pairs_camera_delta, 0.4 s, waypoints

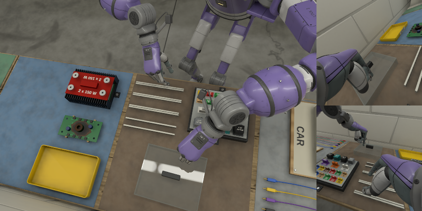R 38 -103 818, 53 44 73, -25 90 -36, 23, tips 15 20 125, 15 73 125, 6 43 74, -10 40 66. L 83 142 719, -7 41 91, 71 -63 33, 0, tips 21 -44 81, 17 -48 125, 6 -43 74, -10 -40 66. Base. Camera 827, -9 -37 -92

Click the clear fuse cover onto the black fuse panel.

R: position x=+0 y=+1 z=+0 rotation rx=+0.2 ry=+0.0 rz=-0.1 grip=-1 thumb thumb_x=+0 thumb_y=+0 thumb_z=+0 index index_x=+0 index_y=-1 index_z=+0 middle middle_x=+0 middle_y=+0 middle_z=+0 ring ring_x=+0 ring_y=+0 ring_z=+0 | L: position x=-38 y=+57 z=-16 rotation rx=+0.9 ry=-2.9 rz=-27.1 thumb thumb_x=+0 thumb_y=+0 thumb_z=+0 index index_x=-1 index_y=+0 index_z=+0 middle middle_x=+0 middle_y=+0 middle_z=-1 ring ring_x=+0 ring_y=+0 ring_z=+0 | base forward=+0 left=+0 turn_left=+0.0
